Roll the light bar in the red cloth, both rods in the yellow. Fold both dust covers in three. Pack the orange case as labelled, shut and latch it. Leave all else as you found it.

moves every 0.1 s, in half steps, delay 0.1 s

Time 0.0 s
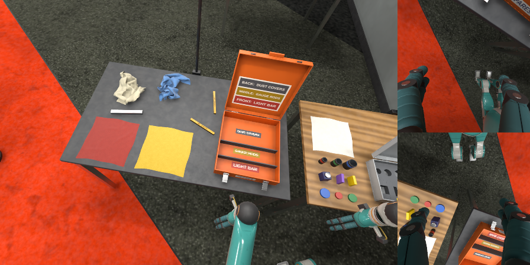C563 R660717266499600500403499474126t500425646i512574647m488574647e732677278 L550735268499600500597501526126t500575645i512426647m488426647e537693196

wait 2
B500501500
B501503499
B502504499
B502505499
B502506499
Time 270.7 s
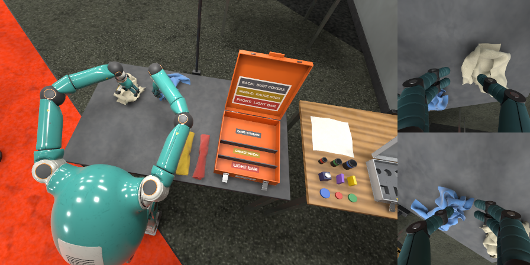C563 R459750449505597522416516448033t500475644i512525646m488525646e493707371 L411750447504598520409495542050t500534645i512467646m488467647e348691391

R488518512501536509500t500500501i500500501m500499500
R488520512501536509500t500513496i500491498m500491498
R487520510500536507500t500501500i500498500m500499500
R489518509500536507500t500505499i500495499m500496500
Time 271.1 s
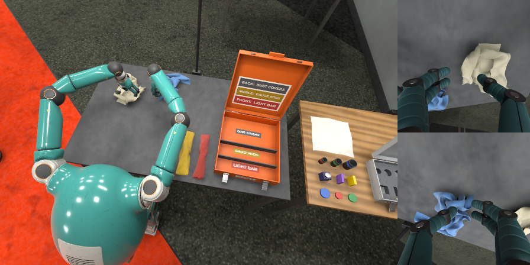C563 R456754451504598521405510472020t500482644i512520646m488520645e489709373 L411749447504598520409495542050t500534645i512467646m488467647e348691391

R487516510500534507500t500494502i500503501m500503501
R488518512500534507500
R488518512500536507500t500495501e479504508
R490520511501536509500e484506508
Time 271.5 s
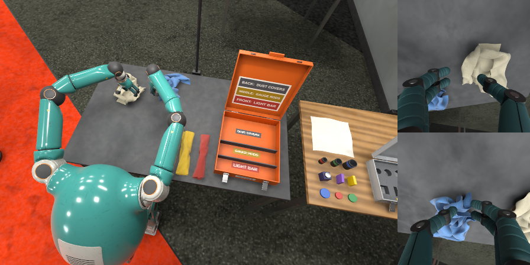C563 R453758453504598519400504501026t500478645i512521646m488521646e484712375 L411749447504598520409495542050t500534645i512467646m488467647e348690391

R489520509501536509500e485506507
R492528507499536505500
R494524509500534504500
R495530508502534503500
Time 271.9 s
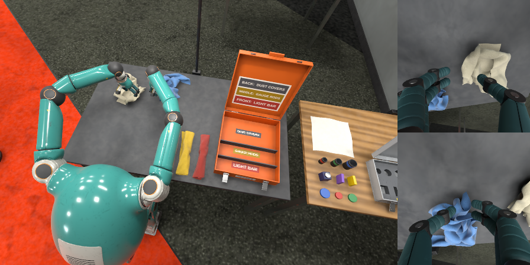C563 R452763455504598518403499524028t500477645i512522646m488521646e481713376 L411750447504598520409495542050t500534645i512467646m488467647e348691391

R497530507502532503500
R498520504501520502500
hold
hold
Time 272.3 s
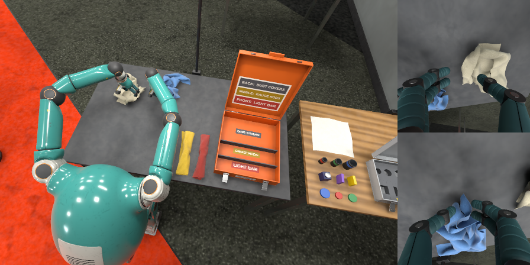C563 R451768456505598519409497542028t500477645i512522646m488521646e479716377 L411749447504598520409495542050t500534645i512467646m488467647e348691391

hold
R500510500498506501500t500502500i500499500m500499500
R500522500498512501500t500510497i500493498m500493498
R498528501498516501500t500502500i500498500m500499500
